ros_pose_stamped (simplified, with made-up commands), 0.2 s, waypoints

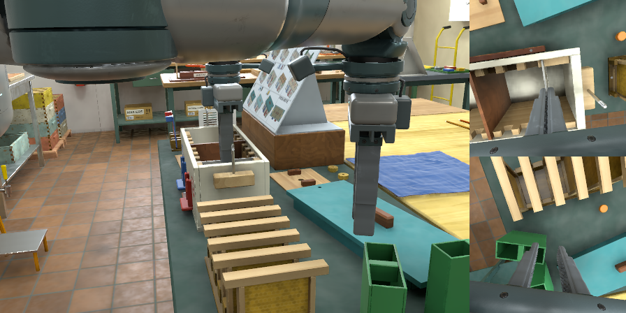R 585 -494 146, 0 0 -100, 54 84 0, 35. L 528 -117 118, 0 0 -100, -16 -99 0, 2. Base. Camera 253 -933 393, 32 90 -29, 94 -35 -3
right_pose: {position: {x: 0.5848, y: -0.4943, z: 0.1460}, orientation: {x: -0.283, y: -0.959, z: -0.001, w: 0.001}}
right_gripper: {position: 0.0355}
left_pose: {position: {x: 0.5280, y: -0.1167, z: 0.1177}, orientation: {x: 0.997, y: -0.081, z: -0.001, w: 0.000}}
left_gripper: {position: 0.0017}
base: {forward: 0.0000, left: 0.0000, turn_left: 0.000}

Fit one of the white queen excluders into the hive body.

right_pose: {position: {x: 0.5852, y: -0.4942, z: 0.1456}, orientation: {x: -0.283, y: -0.959, z: -0.001, w: 0.001}}
left_pose: {position: {x: 0.5286, y: -0.1170, z: 0.1167}, orientation: {x: 0.997, y: -0.081, z: -0.002, w: 0.000}}
left_gripper: {position: 0.0161}
